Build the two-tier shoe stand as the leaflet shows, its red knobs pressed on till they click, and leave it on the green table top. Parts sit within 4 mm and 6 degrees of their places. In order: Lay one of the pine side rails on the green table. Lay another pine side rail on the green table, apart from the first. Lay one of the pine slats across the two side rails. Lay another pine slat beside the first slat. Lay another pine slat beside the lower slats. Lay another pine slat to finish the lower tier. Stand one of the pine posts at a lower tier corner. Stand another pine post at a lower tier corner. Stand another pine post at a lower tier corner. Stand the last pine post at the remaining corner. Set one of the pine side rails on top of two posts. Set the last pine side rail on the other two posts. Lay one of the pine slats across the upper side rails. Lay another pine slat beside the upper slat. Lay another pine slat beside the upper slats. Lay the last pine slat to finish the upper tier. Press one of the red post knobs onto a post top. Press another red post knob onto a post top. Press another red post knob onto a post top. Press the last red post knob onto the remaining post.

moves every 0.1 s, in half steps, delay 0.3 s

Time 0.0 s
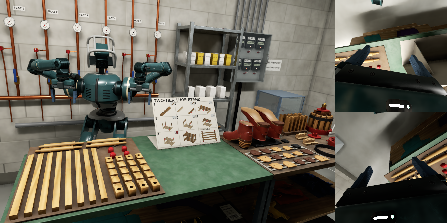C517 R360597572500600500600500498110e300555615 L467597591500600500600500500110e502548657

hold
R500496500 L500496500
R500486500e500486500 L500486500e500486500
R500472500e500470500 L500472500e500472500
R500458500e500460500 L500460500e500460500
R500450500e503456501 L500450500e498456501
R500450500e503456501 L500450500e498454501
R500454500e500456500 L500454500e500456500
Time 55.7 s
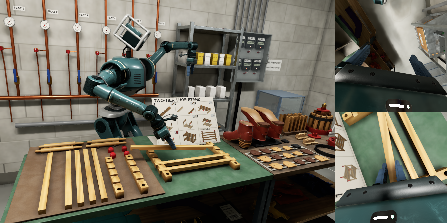C517 R522630514556582511518501402021e422559521 L552562703500600500533500595110e501513757

R535536516500490500500
R515532506
R503522501
R500512500
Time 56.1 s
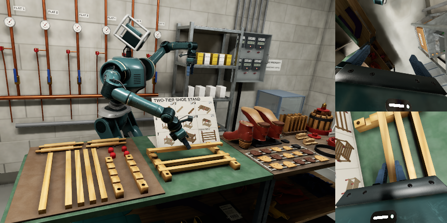C517 R540634522553582521535501406021e441563523 L552562703500600500532500595110e501513757

hold
hold
hold
R500510500
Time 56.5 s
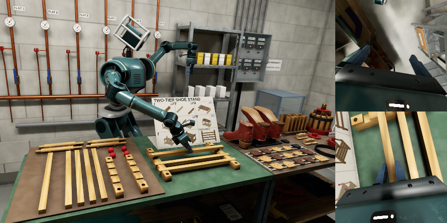C517 R542639523553582522537501407021e444566524 L552562703500600500532500595110e501513757

R503522501
R503530501
R500526500
R498516501
hold
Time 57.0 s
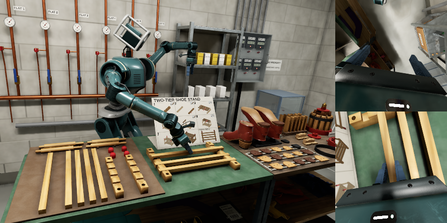C517 R542641523553582522537501407021e445567524 L552562703500600500532500595110e501513757

hold
R500500500
hold
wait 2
R500500500500500500513
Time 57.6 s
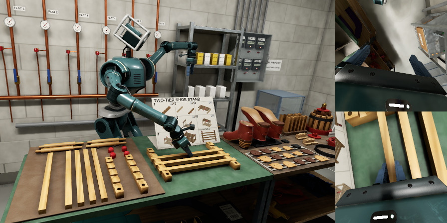C517 R542644523553582521537501407021e446569524 L552562703500600500532500595110e501513757

hold
hold
hold
hold
R499478498
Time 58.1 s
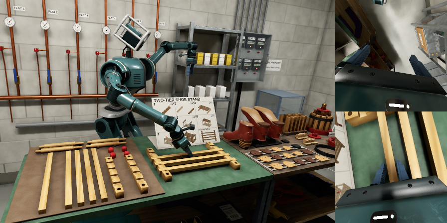C517 R542644523553582522537501407034e446569524 L552562703500600500532500595110e501513757

R495450497
R468440485498510501500
R434454471499520503500
R410474458499526503500
